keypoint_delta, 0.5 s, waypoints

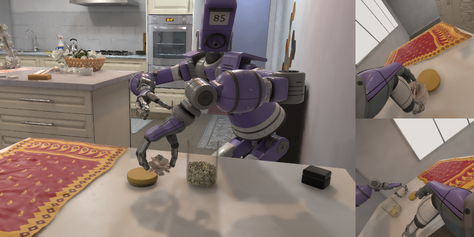R -71 260 1133, 68 36 -64, -69 0 -73, 96, tips 15 -10 124, 21 103 125, 4 104 125, -13 104 121. L -45 330 787, 0 100 0, 100 0 9, 57, tips 15 -12 125, 21 -85 125, 4 -82 125, -13 -80 121. Camera 405, 0 25 97, 100 -2 0

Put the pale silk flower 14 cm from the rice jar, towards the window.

R500500500t500500500i500500500m500500500r500500500 L578515417484499504520500496t501493500i500506500m500503499r500502500
